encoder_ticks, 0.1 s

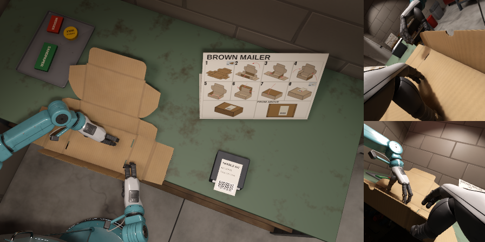R joints -6 27 -26 123 4 -28 37, 425 -94 881, 42 48 -77, 84 11 53, 56, tips 15 13 124, 21 83 126, 4 85 125. L joints 54 19 -54 68 76 -66 -65, 531 61 835, 13 -1 -99, 4 100 -1, 94, tips 15 8 124, 20 -102 125, 2 -101 125. Torso joints 327. Base. Camera 324 -338 2173, 27 10 -96, 36 -93 0
1984,2350,1758,3449,2088,1732,2466,56,15,13,124,21,83,126,4,85,125,2668,2261,1438,2825,2914,1298,1308,94,15,8,124,20,-102,125,2,-101,125,327,0,0,2048

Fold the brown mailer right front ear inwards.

1999,2369,1773,3435,2132,1691,2489,50,15,16,124,21,79,126,4,80,125,2664,2254,1432,2802,2914,1296,1293,91,16,5,125,21,-99,126,4,-100,125,327,0,0,2048
